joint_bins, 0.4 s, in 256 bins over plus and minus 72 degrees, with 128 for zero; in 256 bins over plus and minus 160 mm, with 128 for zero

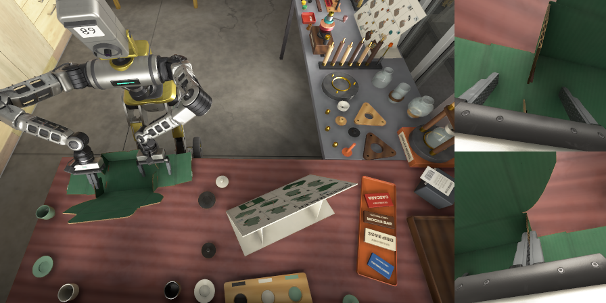R joints 115 42 -126 121 -122 59 -90, 486 -163 78, 58 1 -82, 2 -100 0, 2. L joints 111 21 -127 120 64 -60 108, 424 74 18, 44 0 -90, 1 -100 0, 110. Torso joints 304. Base. Camera 865 390 1014, -46 2 -89, 8 100 -3

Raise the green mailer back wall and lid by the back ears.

118 133 130 142 94 140 148 0 128 128 128 128 128 128 128 255 128 128 128 128
